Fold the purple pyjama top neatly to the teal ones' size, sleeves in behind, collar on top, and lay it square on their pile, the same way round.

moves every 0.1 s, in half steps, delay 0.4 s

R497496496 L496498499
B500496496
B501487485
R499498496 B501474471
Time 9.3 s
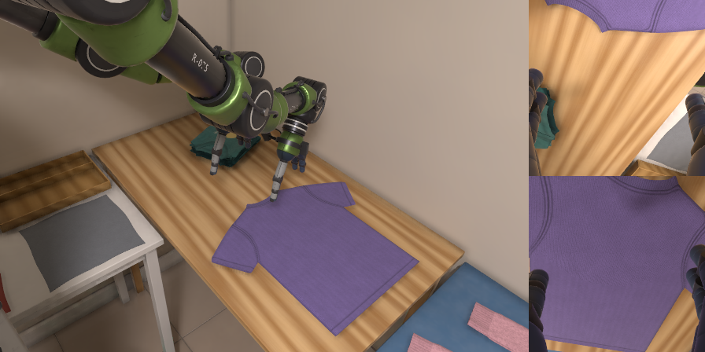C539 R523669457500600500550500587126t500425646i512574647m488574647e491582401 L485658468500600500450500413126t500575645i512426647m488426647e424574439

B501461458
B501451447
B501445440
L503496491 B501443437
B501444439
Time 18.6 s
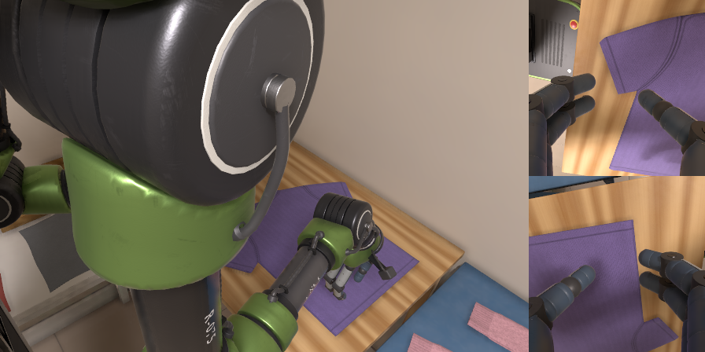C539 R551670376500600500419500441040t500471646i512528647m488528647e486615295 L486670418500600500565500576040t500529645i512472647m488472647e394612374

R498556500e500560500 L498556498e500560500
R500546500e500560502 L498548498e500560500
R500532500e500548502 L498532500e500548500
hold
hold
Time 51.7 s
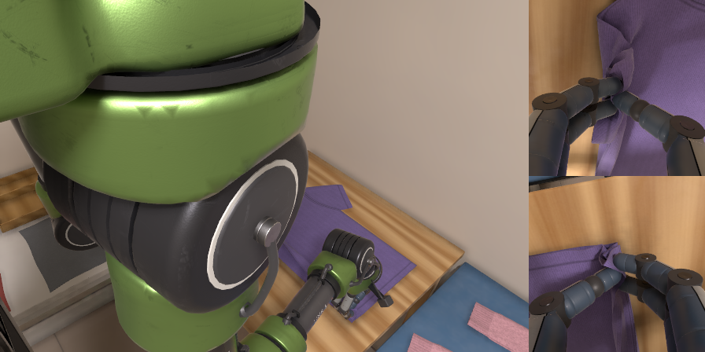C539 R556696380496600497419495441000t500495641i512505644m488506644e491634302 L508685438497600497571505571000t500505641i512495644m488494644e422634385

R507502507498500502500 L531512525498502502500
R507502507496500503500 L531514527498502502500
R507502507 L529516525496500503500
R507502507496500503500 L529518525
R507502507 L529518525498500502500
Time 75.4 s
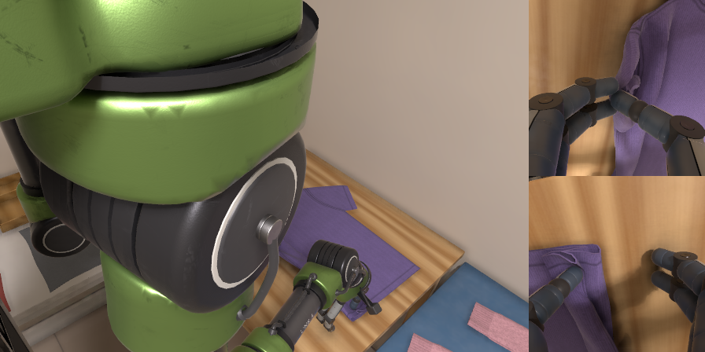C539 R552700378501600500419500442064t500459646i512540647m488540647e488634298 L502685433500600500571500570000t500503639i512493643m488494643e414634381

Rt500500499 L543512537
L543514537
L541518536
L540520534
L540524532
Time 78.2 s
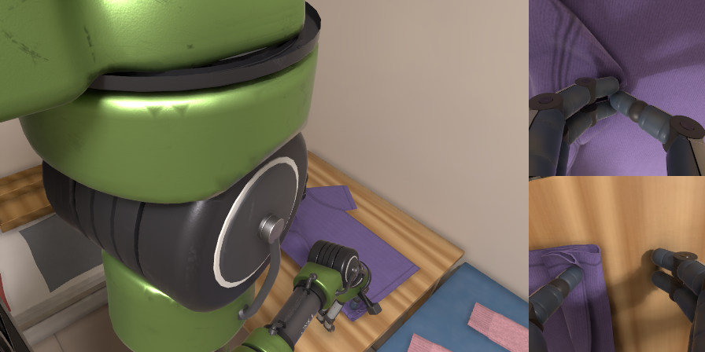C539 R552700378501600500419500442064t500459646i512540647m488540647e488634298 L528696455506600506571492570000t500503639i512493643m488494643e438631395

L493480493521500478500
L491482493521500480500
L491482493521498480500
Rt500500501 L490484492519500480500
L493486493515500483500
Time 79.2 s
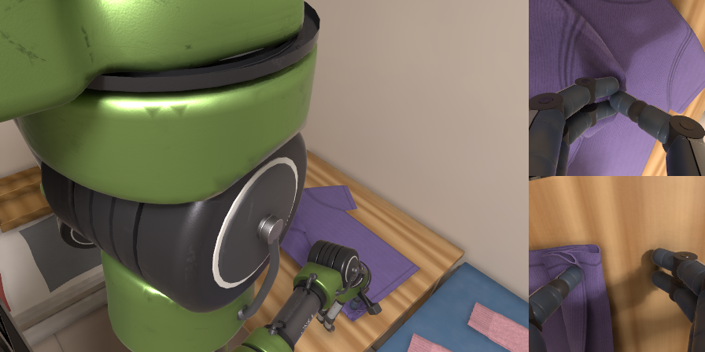C539 R552700378500600500419500442064t500459645i512540647m488540647e488634298 L527689454531590531564456564000t500503639i512493643m488494644e423634386

hold
hold
hold
hold
L500500500498500502500
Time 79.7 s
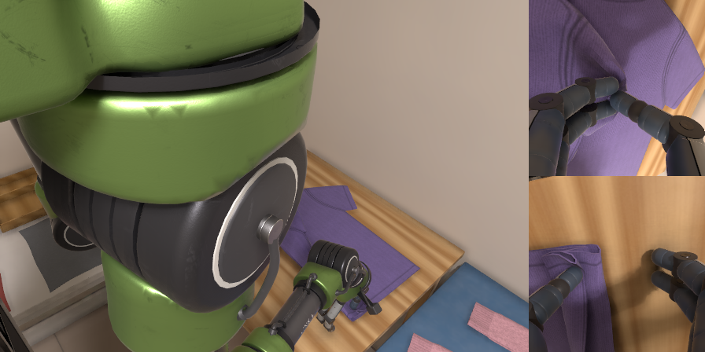C539 R552700378501600500419500442064t500459646i512540647m488540647e488634298 L527688454534588534562452562000t500503639i512493643m488494644e421634385

L500504502497500505500
L503508504491500508500
L505512505488500512500
L507514505484500515500
L509516505483500517500
L509518505483500517500
L509518507481500518500
L507518507481500520500
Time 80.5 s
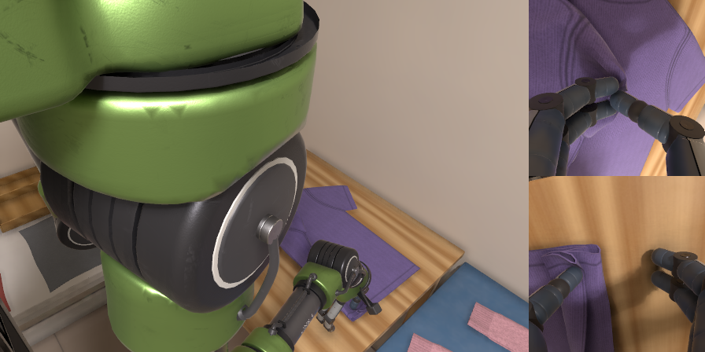C539 R552700378501600500419500442064t500459646i512540647m488540647e488634298 L527689454531590531564457564000t500503639i512493643m488494644e423634386

L507518507481500520500
L509518507481500520500
L509518507481500520500
L509518505483500517500
L509516505483502517500
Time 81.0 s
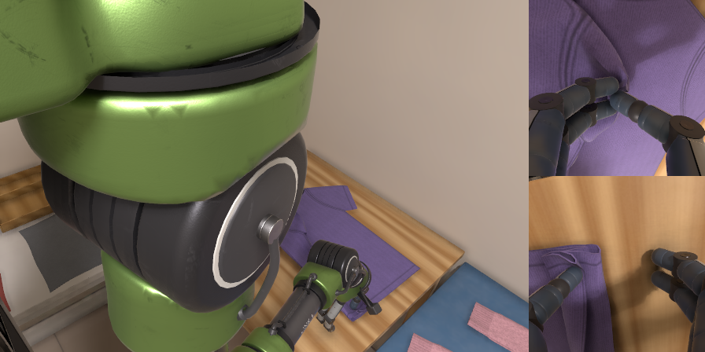C539 R552700378501600500419500442064t500459646i512540647m488540647e488634298 L528693455520596520568472568000t500503639i512493643m488494644e430633390

L507512505486502513500
L505508503490500510500
Lt500489495i500512495m500511495
Lt500504502i500500501m500499500
Lt500514506i500491503m500490503
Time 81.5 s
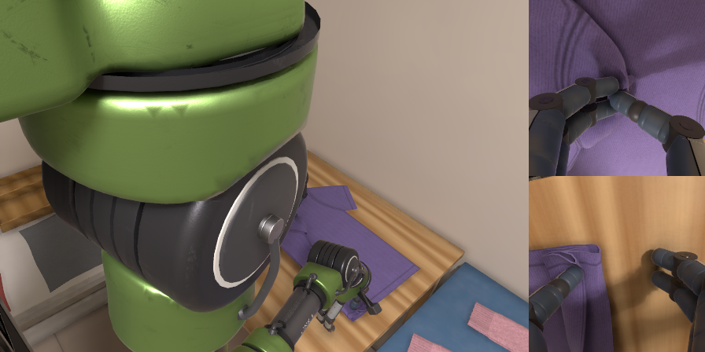C539 R552700378501600500419500442064t500459646i512540647m488540647e488634298 L530697456508599508570488570000t500503639i512493643m488494644e439631396

Lt500516506i500490503m500489503
Lt500515505i500490502m500489502
Lt500506502i500495501m500495501
Lt500501500i500499500
Lt500501499i500498500m500498500
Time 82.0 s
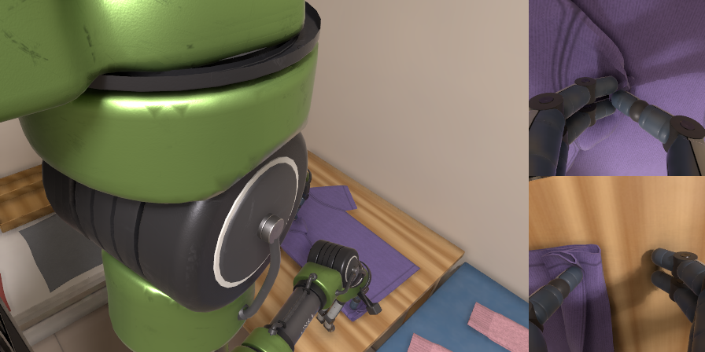C539 R552700378501600500419500442064t500459646i512540647m488540647e488634298 L530698457504600504571495571000t500506641i512491645m488492645e443629398

hold
hold
Lt500501500
Lt500503500i500497500m500497500
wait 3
R498498498t500500499
R498494498 L500496500
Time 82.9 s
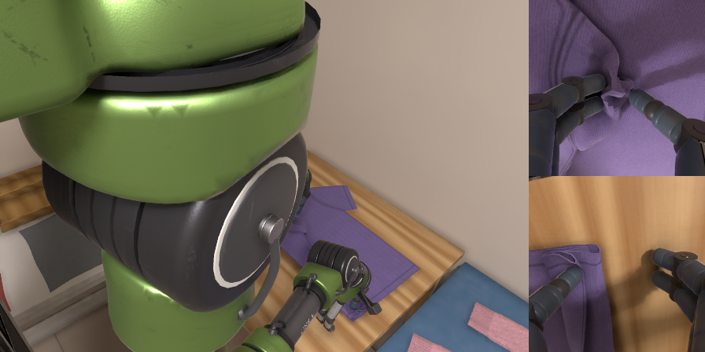C539 R552700378501600500419500442064t500459646i512540647m488540647e488634298 L530698457504600504571495571023t500521645i512481647m488481647e443629398

R498490498 L500492500
R498478500 L500484500498500500500
R500470500 L500476500498500502500
R502462502t500500501 L502468502
R505458503t500504501i500496500m500496500 L502464502498500502500
R507458507t500512501i500488500m500488500 L504462501496500503500
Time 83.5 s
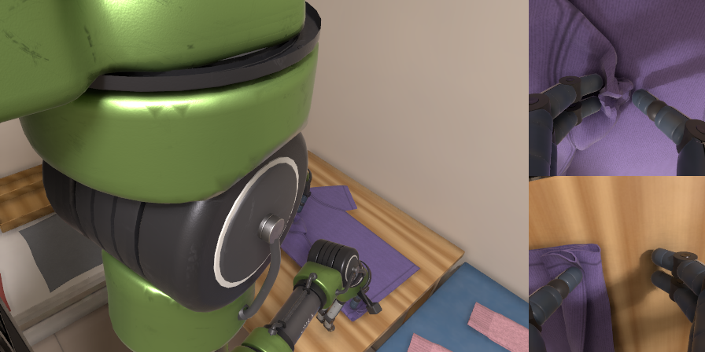C539 R552699378500600500419500442064t500459645i512540647m488540647e488634298 L531697457504600504571495571028t500523645i512478647m488478647e443629398

R510460510t500508499i500494499m500494499 L502462502
R514462512t500502500i500498500m500498500 L503460504496500503500
R517462513t500502500i500499500m500498500 L503460504
R519464515t500515497i500489498m500488498 L503462504498500502500
R519466517t500503500i500497500m500497500 L502466502498500502500
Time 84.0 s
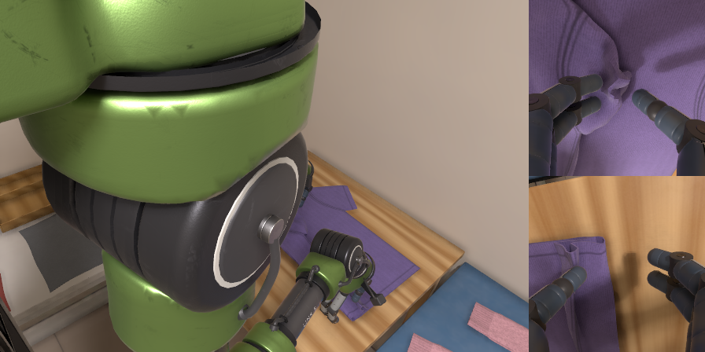C539 R553692379500600500419500442051t500465646i512534647m488534647e488634298 L531692457502600502571497571028t500523645i512478647m488478647e443629399

R517472515t500508498i500493499m500493499 L502472502
R512478510t500496502i500501501m500502501 L502480500498500502500
R507486507t500497501 L500486500
Ri500502501
hold
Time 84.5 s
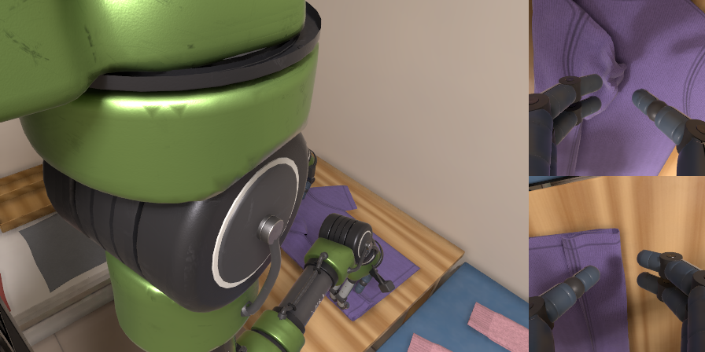C539 R556685382500600500419500442035t500474644i512527646m488527646e491634301 L532685458501600501571499571028t500523645i512478647m488478647e445628400

R500498498
hold
hold
L497502496t500498499i500502499m500502499
L497506492t500491498i500507498m500507498
L496512487502502498500t500497499i500503499m500503499
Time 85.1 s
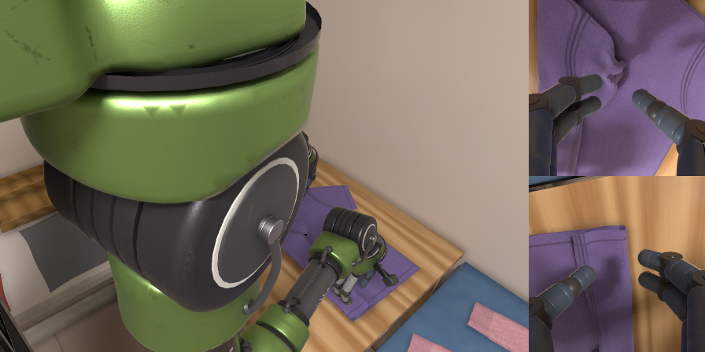C539 R558683383500600500419500441039t500471645i512528647m488528647e492634303 L532683458500600500571500571028t500523645i512478647m488478647e446628400

L493518481503502495500t500491497i500508498m500508498
L492524477t500503501i500497501m500497501
L490528477503500495500t500504502
L492528479505500495500
L493530481i500498501m500498501
L495532483505500495500
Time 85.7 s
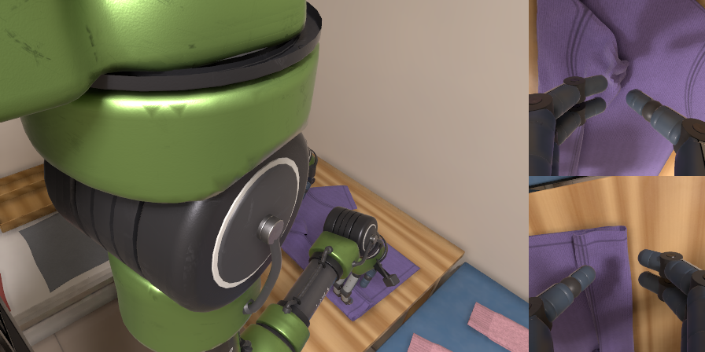C539 R558683383500600500419500442039t500471645i512528647m488528647e492634303 L532685456501600501571499570015t500516643i512484645m488484645e445629399

L496534487
L496534490505500495500
L497534494
L497528496503500495500
L500520498
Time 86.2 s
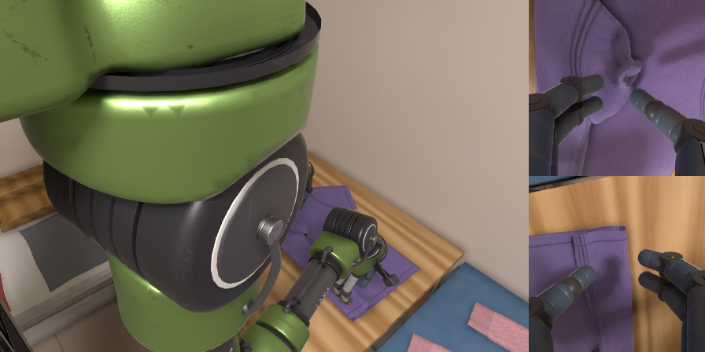C539 R558683383500600500419500442039t500471645i512528647m488528647e492634303 L531691453504600504571495570024t500521645i512480647m488480647e441630396

L498512498502500498500
hold
L498502498
Lt500497500i500503500m500503500
Lt500489496i500509497m500509497
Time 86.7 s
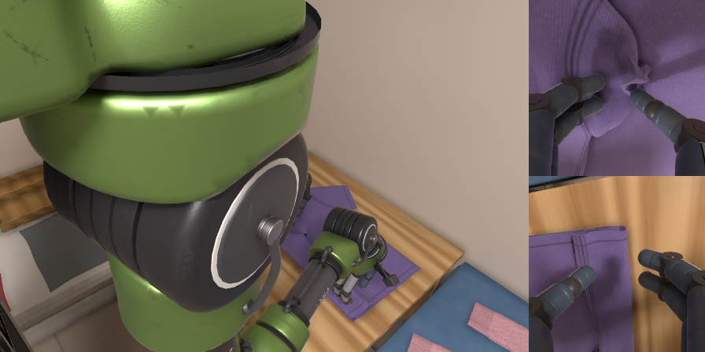C539 R558683383500600500419500442039t500471645i512528647m488528647e492634303 L530696452506600506571492570024t500521645i512480647m488480647e440631395

Lt500478491i500517494m500517494
Lt500475487i500521491m500520491
Lt500480490i500517493m500517493
Lt500489495i500511496m500511496
Lt500490495i500510496m500510496
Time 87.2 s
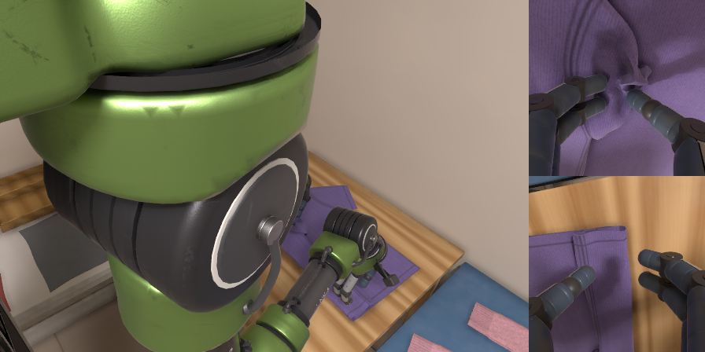C539 R558683383500600500419500442039t500471645i512528647m488528647e492634303 L530697452506600506571492570013t500515644i512485645m488485645e439631395

Lt500487493i500513494m500513494
Lt500485492i500514494m500514494
Lt500485491i500514493m500515493
Lt500484491i500515493
Lt500484490i500515492m500516492
Li500515492
Lt500483490i500516492
Lm500516492
L498498498t500484490m500515492
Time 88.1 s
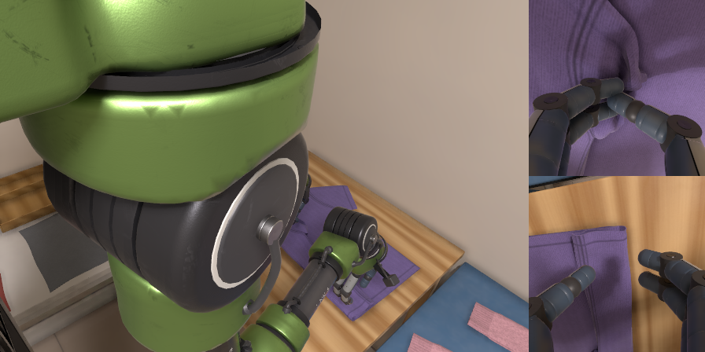C539 R558683383500600500419500442039t500471645i512528647m488528647e492634303 L530697452506600506571492570000t500500639i512498642m488497643e439631395

L495496497m500516492
L493494493502500498500t500484489i500516491
L488494492504500497500
L484492491t500483489m500516491
L482490489503500495500i500516491
L482490487503500495500t500509507i500496504m500496504
L481490485505500495500t500508507i500498504m500498504
L483494487t500506506
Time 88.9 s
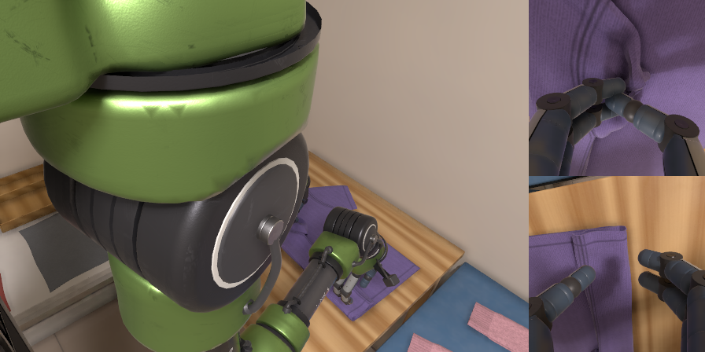C539 R558683383500600500419500442039t500471645i512528647m488528647e492634303 L530696451507600507571490570000t500498639i512499643m488499643e438631394

L488494492t500501503i500503501m500503501
Lt500497499i500505498m500505498
Lt500501501i500501499m500501499
Lt500504501i500499499m500499499
Lt500504502
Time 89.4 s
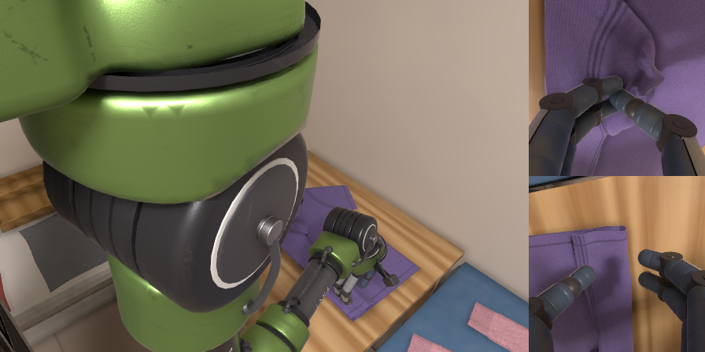C539 R558683383500600500419500442039t500471645i512528647m488528647e492634303 L526695449509599509570487570000t500502644i512496647m488496647e433632391

Lt500502501i500501499m500501499
hold
Lt500503501i500501500m500501500
hold
Li500500499m500500499
Lt500503501i500500499m500500499
hold
Lt500502501i500501500
Lt500502500m500501499
hold
L500496500t500508501i500495500m500495500
L500494500t500519503i500484501m500484502
L500488500t500526502i500480500m500478501
L502484502498500500500i500480500m500481500
L503478504498500502500t500511500i500488500m500488500
L507474505m500495500
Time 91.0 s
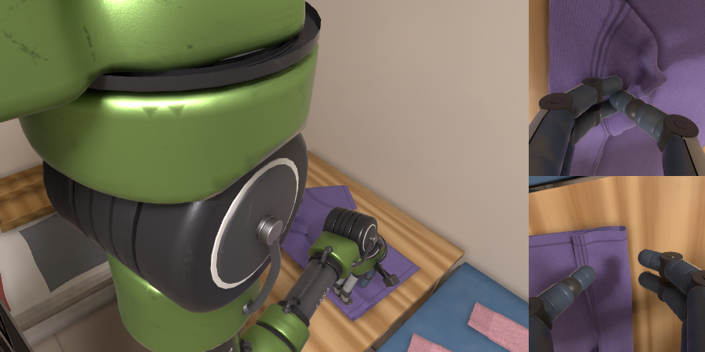C539 R558683383500600500419500442039t500471645i512528647m488528647e492634303 L526695449509599510570487570000t500503643i512496646m488496646e432633391

L510474508498500502500i500498500
L514476512496500503500
L519480515
L521484519496500503500t500499501i500501500m500501500
L521492519
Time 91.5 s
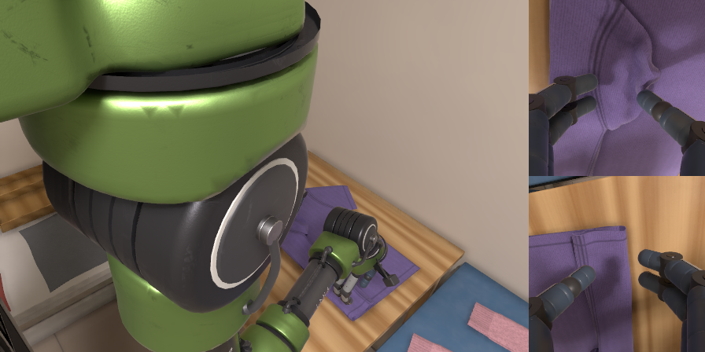C539 R558683383500600500419500442039t500471645i512528647m488528647e492634303 L527692450509599509571487570037t500528645i512474647m488473647e433632391

L520498519498500502500
L517508515498500502500
L512516510498500502500
L509524507496500503500
L505528503
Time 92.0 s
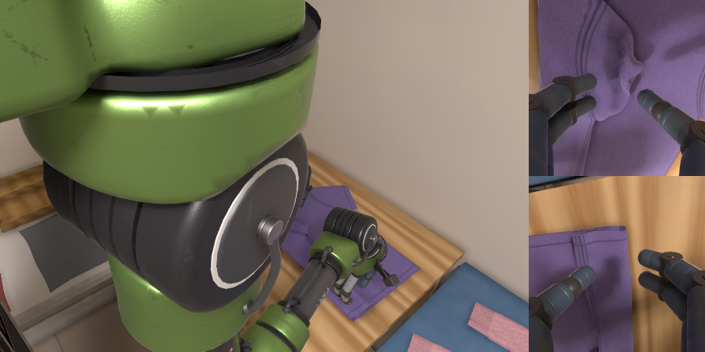C539 R558683383500600500419500442039t500471645i512528647m488528647e492634303 L530689452507600507571490570037t500528646i512474647m488474647e438631394

L502530502496500503500
L500528500
L500526498498500502500
L498522498
L498516498
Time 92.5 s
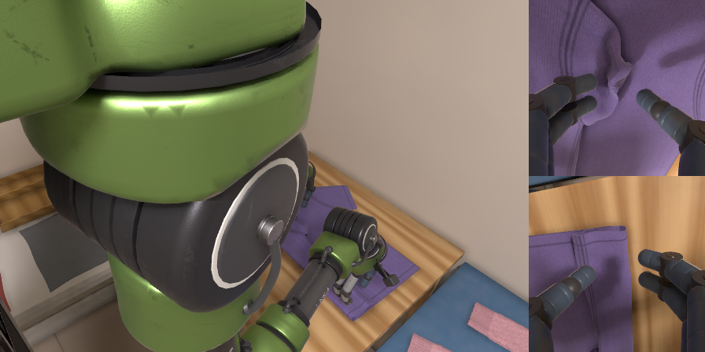C539 R558683383500600500419500442039t500471645i512528647m488528647e492634303 L533692455505600505571493570036t500527646i512474647m488474647e442630397

L498512498
hold
hold
hold
Lt500498500i500501500m500501500
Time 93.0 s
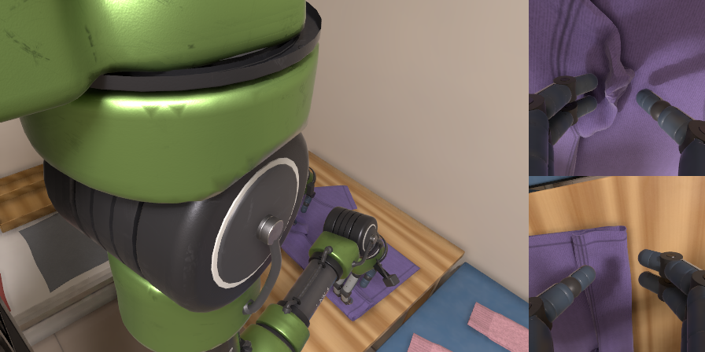C539 R558683383500600500419500442039t500471645i512528647m488528647e492634303 L533697455504600504571494570036t500527646i512474647m488474647e444629398

Lt500493498i500505499m500505499
Lt500496500i500504500m500504500
Lt500494498i500505499m500505499
Lt500484494i500513496m500513496
Lt500496499i500503499m500503499
Lt500490497i500508498m500508498
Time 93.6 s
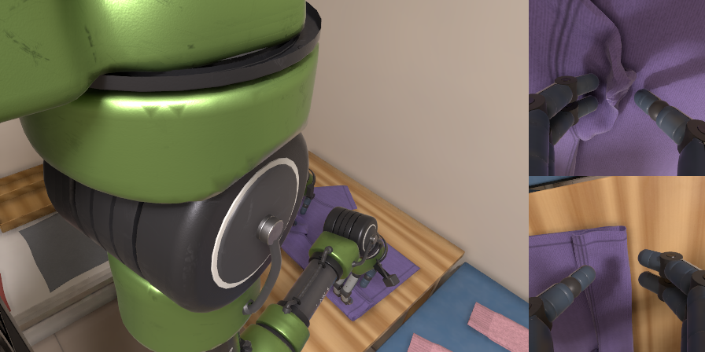C539 R558683383500600500419500442039t500471645i512528647m488528647e492634303 L533698455504600504571494570030t500524645i512476647m488476647e444629398

Lt500504502i500498501m500498501
Lt500491497i500508498m500508498
Lt500482491i500516494m500516494
Lt500478488i500519492m500519492
Lt500481490i500517493m500517493
Lt500484491
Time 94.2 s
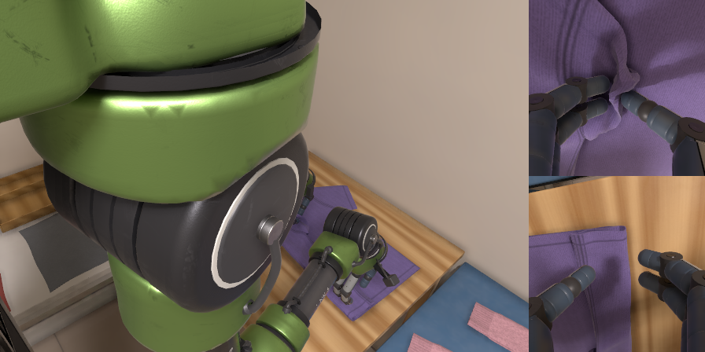C539 R558683383500600500419500442039t500471645i512528647m488528647e492634303 L533698455504600504571494570010t500512642i512485644m488485645e444629398

Lt500483490i500515493m500516493
Lt500482489i500516492m500517492
hold
Lm500517492
hold
hold
Lt500481489i500516492
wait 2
L498498498i500517492m500518491
L495496497
L493494495
L488490492502498498500
L484488489503498495500
L481486485505500495500
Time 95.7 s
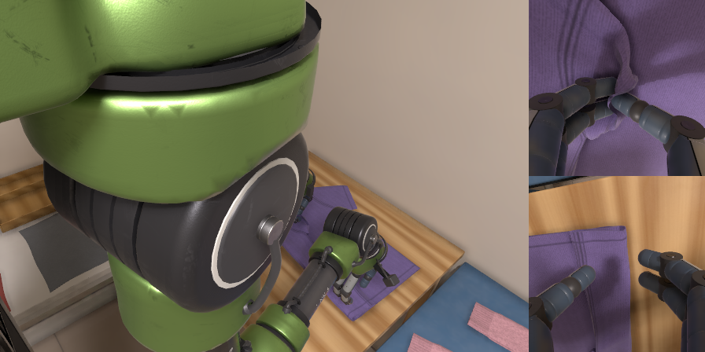C539 R558683383500600500419500442039t500471645i512528647m488528647e492634303 L533698455504600504571494570000t500504640i512493643m488493643e444629398

L479486485505500495500
L479486483505500495500
L479488483505500495500
L479488483505500495500
L479490483505500495500
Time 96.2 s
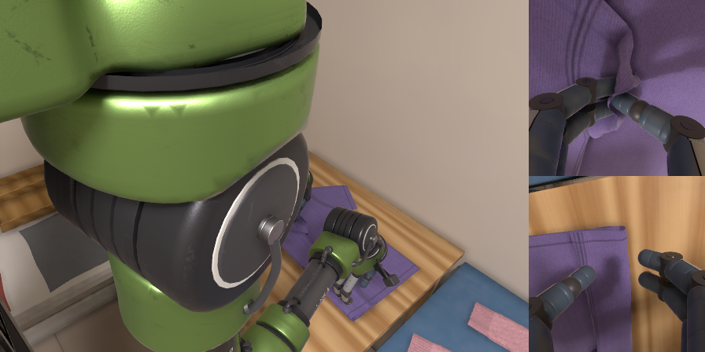C539 R558683383500600500419500442039t500471645i512528647m488528647e492634303 L531696453506600505570492571000t500504640i512494643m488493644e441630396

L477492484505500495500
L477492484505500495500
L477494482505500495500
L477494482505500493500
L477496482505500493500
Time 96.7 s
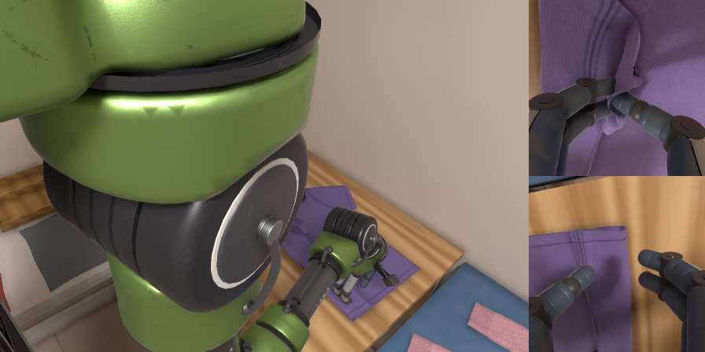C539 R558683383500600500419500442039t500471645i512528647m488528647e492634303 L527694451509599509570488570000t500504640i512494643m488493644e435632392

L479496483
L479498485503500495500
L484498489504500497500
L488500490
hold
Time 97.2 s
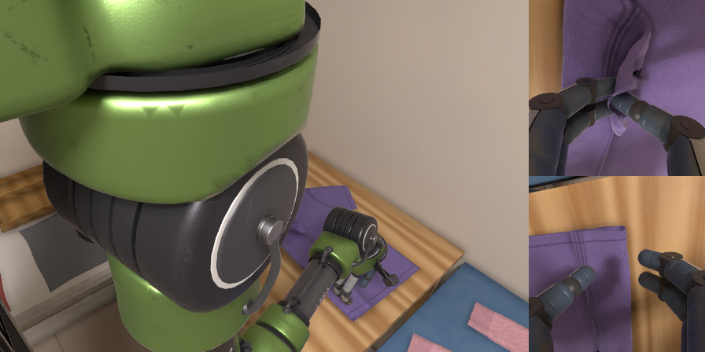C539 R558683383500600500419500442039t500471645i512528647m488528647e492634303 L523693448512598512570483570000t500504640i512494643m488493644e428633388

hold
L498498498
hold
hold
L498496500502500498500
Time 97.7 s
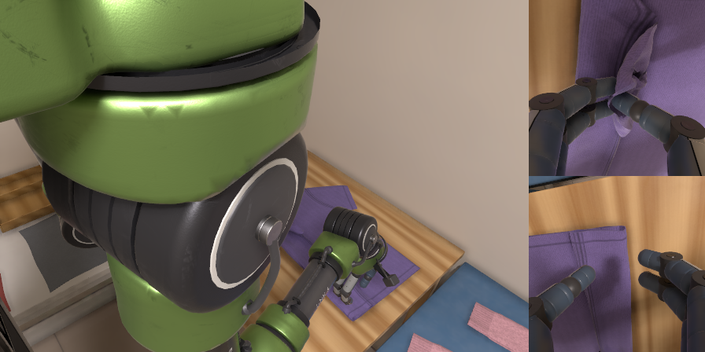C539 R558683383500600500419500442039t500471645i512528647m488528647e492634303 L521693445514598514569480569000t500504640i512494643m488493644e424634386

L500494500505500495500
L502490502508500490500
L502488502512500488500
L505484503516500485500
L507480505517500483500
L512478508521500478500
L512480510522500476500
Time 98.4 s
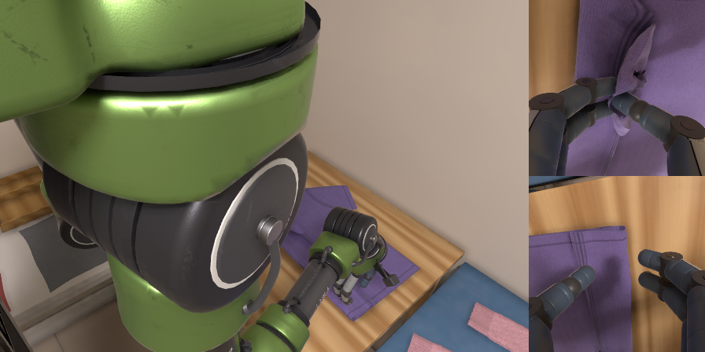C539 R558683383500600500419500442039t500471645i512528647m488528647e492634303 L521692446516597516569477569000t500504640i512494643m488493644e423634386

L514484510524500476500
L516486511526500475500t500480488
L516492511524500476500
L518496511523500478500
L520502513521500480500i500517491
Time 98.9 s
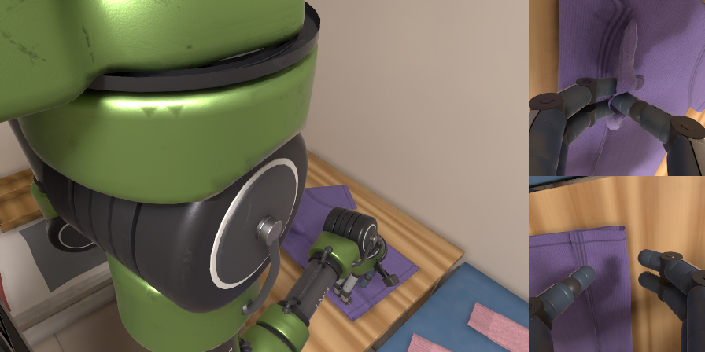C539 R558683383500600500419500442039t500471645i512528647m488528647e492634303 L523689447527593527565462566000t500504640i512494643m488493643e419634383

L522504512519502482500m500518491
L522508512514502485500
L522512512510502488500
L520514513
L518516513i500518491
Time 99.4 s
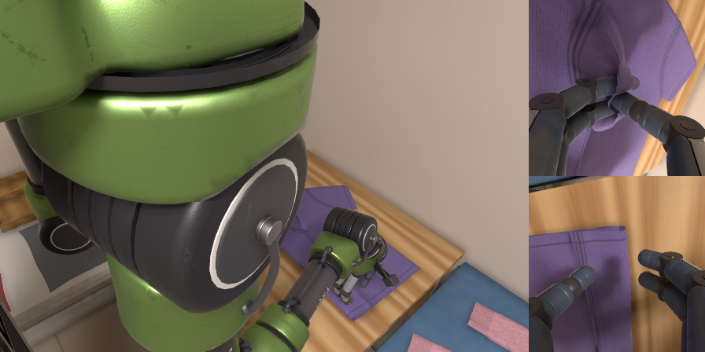C539 R558683383500600500419500442039t500471645i512528647m488528647e492634304 L526687450540582540558443559000t500504640i512494643m488493644e417634382

L516516511
L514518510
L512516508
L510514508
L507510505
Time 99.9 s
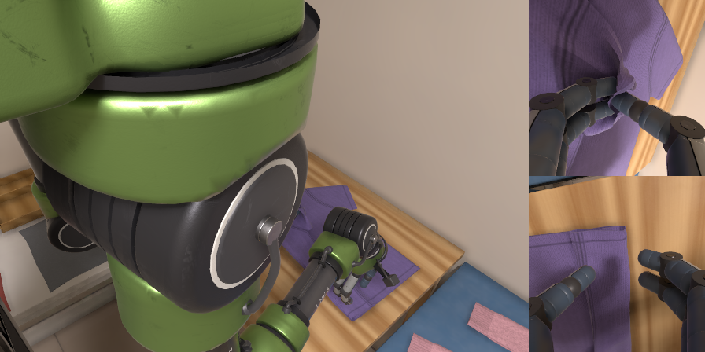C539 R558683383500600500419500442039t500471645i512528647m488528647e492634304 L531690453546576545554436554000t500504640i512494643m488493644e420634384

L505508503
hold
hold
hold
hold
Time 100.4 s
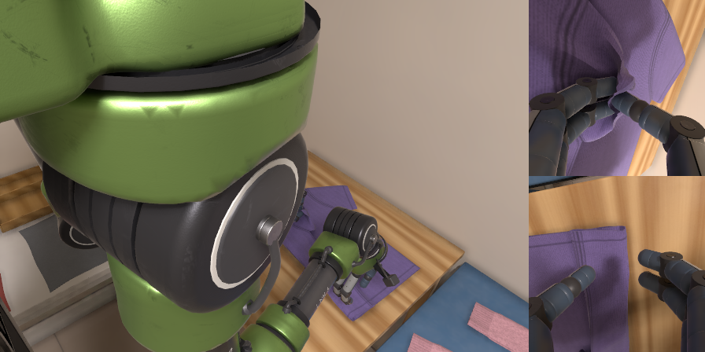C539 R558683383500600500419500442039t500471645i512528647m488528647e492634303 L533693455546576545554435554000t500504640i512494644m488493644e424634386

L498500498
L495502497498500502500
L493504495497500505500
L493506493495500505500
L490506492495500507500
L490508492495500507500
L490506492495500507500
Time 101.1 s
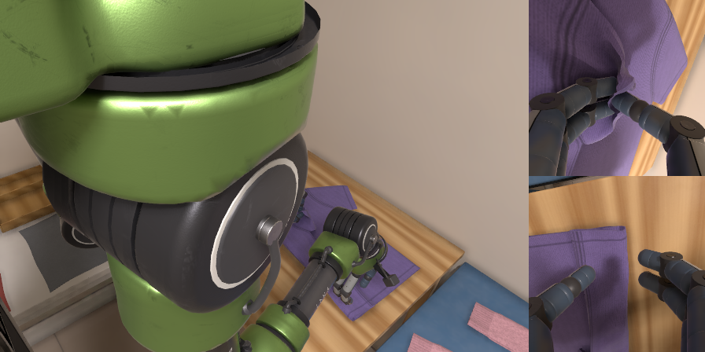C539 R558683383500600500419500442039t500471645i512528647m488528647e492634303 L534694455546577545554436554000t500504640i512494644m488493644e424634386

L493506493
L493502495496500503500t500487494i500512495m500512495
Lt500501501i500501500m500501500
Lt500511505i500492503m500493503
Lt500513505i500491503m500492503
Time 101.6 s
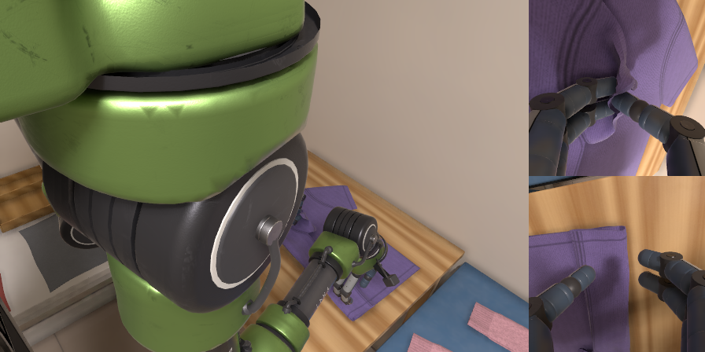C539 R558683383500600500419500442039t500471645i512528647m488528647e492634303 L532695454542580543557440556000t500504640i512494644m488493644e424634386

Lt500513504i500491502m500492502
Lt500505502i500496501m500496501
Lt500501500m500499500
Lt500501500i500498500m500498500
hold
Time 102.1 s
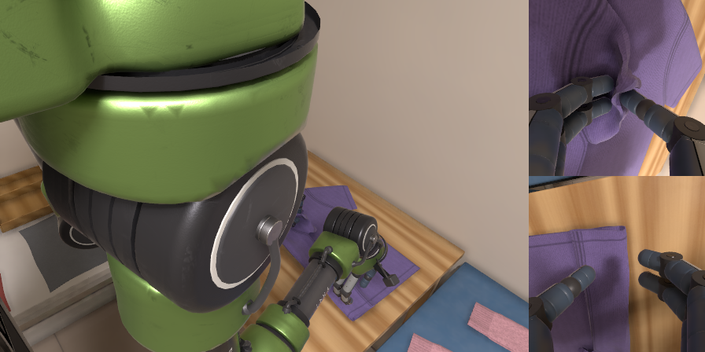C539 R558683383500600500419500442039t500471645i512528647m488528647e492634303 L532696453542581542557441557010t500514645i512487646m488487647e424634386

hold
hold
Lt500503500i500497500m500497500
hold
hold
hold
Lt500502500i500498500m500497500
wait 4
L498498498
L497494496498500502500
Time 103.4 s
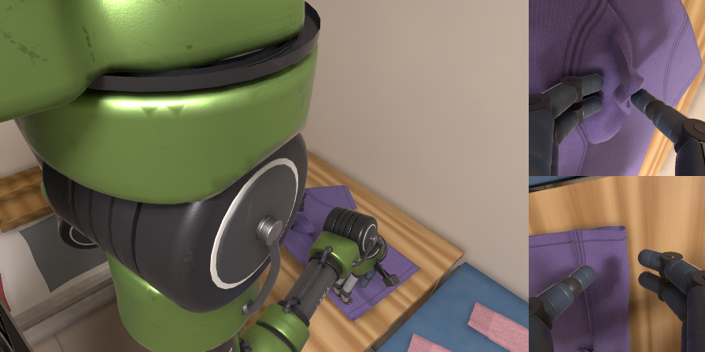C539 R558683383500600500419500442039t500471645i512528647m488528647e492634303 L532696453542581542557441557027t500523646i512479647m488478647e424634386

L493488495495500505500
L491482493492500510500
L488476492490500512500
L488470490486500515500
L488468492486500515500
L490466492484500515500
L493464495484500515500
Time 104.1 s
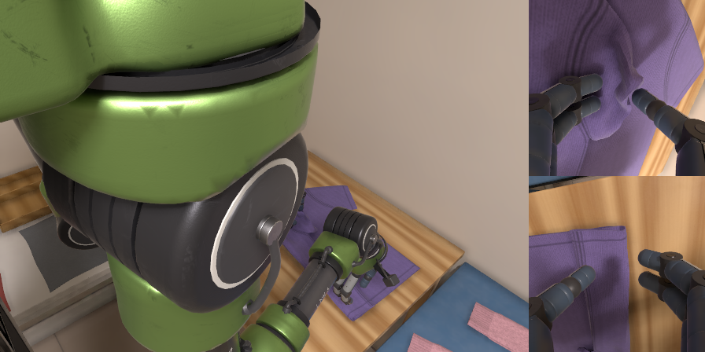C539 R558683383500600500419500442039t500471645i512528647m488528647e492634303 L531694453539583540559444559028t500523646i512478647m488478647e423634385

L496462499484500515500
L498462502484500515500
L501462504484502515500
L505464507485502517500
L508464509485502517500
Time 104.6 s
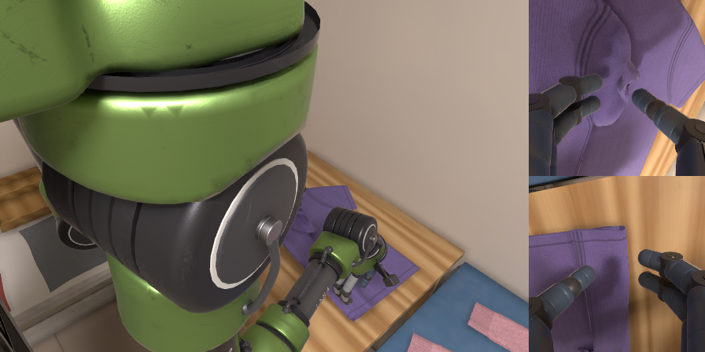C539 R558683383500600500419500442039t500471645i512528647m488528647e492634303 L529689452531590532563456564028t500523646i512478647m488478647e423634385

L510466510485500517500
L512466512484500515500
L512470512486500515500
L512474512486500513500
L510478510490500510500
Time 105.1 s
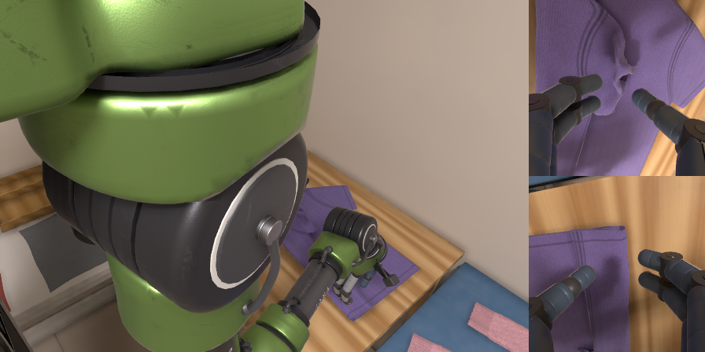C539 R558683383500600500419500442039t500471645i512528647m488528647e492634303 L529682453522595522567469567028t500523646i512478647m488478647e428634388

L507484507
hold
L500494502498500502500
L500496500
hold
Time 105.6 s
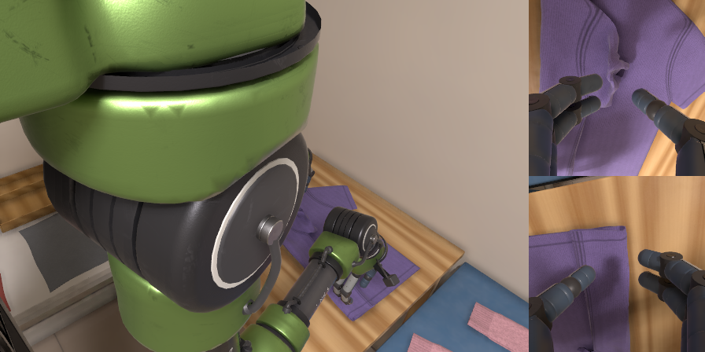C539 R558683383500600500419500442039t500471645i512528647m488528647e492634303 L532677455513598514569481569028t500523646i512478647m488478647e436632393

hold
L498502500t500495500i500505500m500505500
L498506500498500500500t500494500i500506500m500506500
L498514500496500503500t500494500m500506500
L498522500t500494500i500506500m500506500
L498530500495500505500t500494500i500506500m500506500
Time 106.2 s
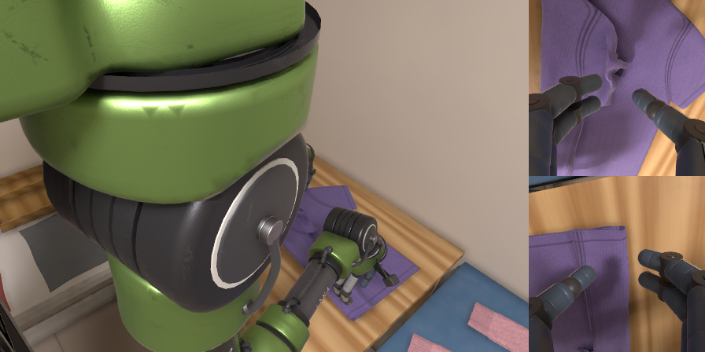C539 R558683383500600500419500442039t500471645i512528647m488528647e492634303 L532677455512598513570483569028t500523646i512478647m488478647e437631394

L496536503495502505500t500494500i500506500m500506500
L496536503493502505500t500495498i500504498m500505498
L496538503493502507500t500487494i500510496m500511496
L498538502493500507500t500499500i500501500m500501500
L498538502493500507500m500499501
